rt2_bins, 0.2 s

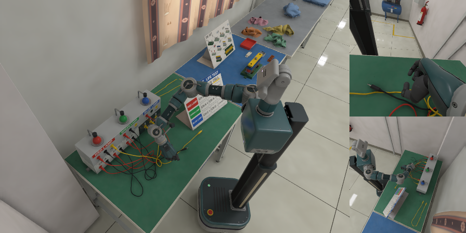R 433 -12 56, -35 -18 -92, -51 86 2, 10, tips 18 29 106, 17 66 108, 7 43 74, -10 41 66, -21 39 60. Base. Camera 459 702 1249, 0 -65 -76, -100 -5 5

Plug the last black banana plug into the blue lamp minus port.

0 128 128 128 128 128 128 228 128 128 128 128 128 128 128 128 128 128 128 128 128 128 128 116 97 128
